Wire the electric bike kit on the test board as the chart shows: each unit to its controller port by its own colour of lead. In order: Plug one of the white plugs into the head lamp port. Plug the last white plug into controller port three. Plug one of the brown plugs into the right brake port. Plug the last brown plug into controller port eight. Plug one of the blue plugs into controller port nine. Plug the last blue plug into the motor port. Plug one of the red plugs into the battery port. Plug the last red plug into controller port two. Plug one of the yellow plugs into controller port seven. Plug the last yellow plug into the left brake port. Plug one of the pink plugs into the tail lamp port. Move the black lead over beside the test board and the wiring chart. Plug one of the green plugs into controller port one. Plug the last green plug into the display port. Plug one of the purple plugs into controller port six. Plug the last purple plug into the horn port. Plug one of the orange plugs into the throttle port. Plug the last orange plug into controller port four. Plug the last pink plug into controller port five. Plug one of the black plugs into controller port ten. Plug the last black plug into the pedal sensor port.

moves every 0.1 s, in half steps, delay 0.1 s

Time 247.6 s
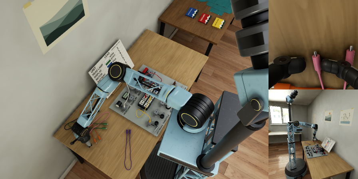C558 R407910397494599508436490576023t500476658i530624657m500522660r470624657e479770453

R499460502498500504500
R498448517487496516500e532454551
R499450533476494528500e566456586
R498462546470492536500e596484606
R498480546466490539500e612520606
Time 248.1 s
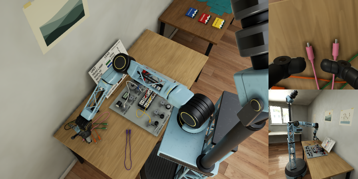C558 R406899401479598497435489575023t500476658i530624657m500522660r470624657e485761463

R496492547465490541500e621544597
R495496552463490541500e625556585
R496498555463490541500e620560569
R497498548468492535500e587542545
R496498534477496526500e543512522
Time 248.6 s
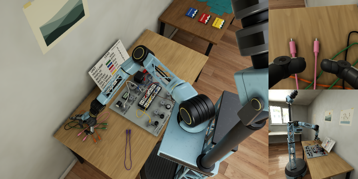C558 R405897413449579466432487572023t500476658i530624657m500522660r470624657e514771485

R497500519e511496508
R499500506495500504500e504500502
Re502502501
hold
hold
